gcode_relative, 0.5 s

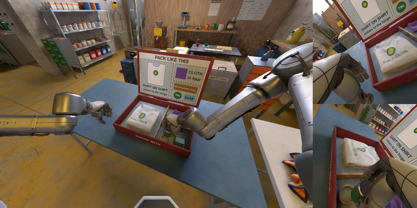R 494 -74 112, -3 4 -100, 86 51 0, 38, tips 14 22 134, 26 75 135, 7 77 135, -11 47 60. L 519 281 193, 0 1 -100, -98 18 0, 35, tips 14 -25 134, 24 -76 135, 6 -77 136, -12 -77 131. Base. Head 0 42. Camera 139 1 649, 74 0 -67, 0 -100 0

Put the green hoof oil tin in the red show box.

T1 G91 G1 X-3.1 Y14.0 Z-9.8 A-0.1 B-0.1 C-0.4 S23.1
T2 G91 G1 X0.1 Y0.4 Z-0.2
